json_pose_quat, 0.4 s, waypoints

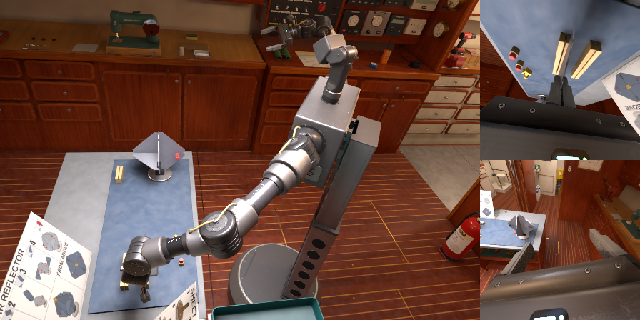R 462 -450 1417, 81 48 -35, 58 -74 34, 110. L 439 639 948, 32 -47 -82, 84 55 1, 1. Base. Camera -5 1141 2018, 23 -73 -64, -91 -40 13
{"right": {"position": [0.462, -0.450, 1.417], "rotation": [0.047, -0.740, -0.359, -0.567], "gripper": 0.110}, "left": {"position": [0.439, 0.639, 0.948], "rotation": [0.266, 0.456, 0.838, -0.138], "gripper": 0.001}, "base": [0.000, 0.000, 0.000]}

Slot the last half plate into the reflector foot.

{"left": {"position": [0.553, 0.602, 0.968], "rotation": [0.370, 0.507, 0.775, 0.067], "gripper": 0.000}, "base": [0.000, 0.000, -0.001]}
